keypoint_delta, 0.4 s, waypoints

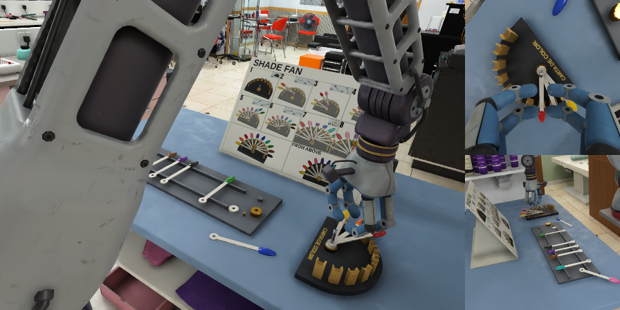R 247 371 439, 0 100 0, -32 0 95, 13, tips 18 -14 130, 18 15 130, -18 15 130, -18 -14 130. Base. Camera 437, 3 48 88, 100 -6 0

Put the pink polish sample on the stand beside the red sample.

R427480543519499496493501492t500500500i500500500m500500500r500500500 B500500500
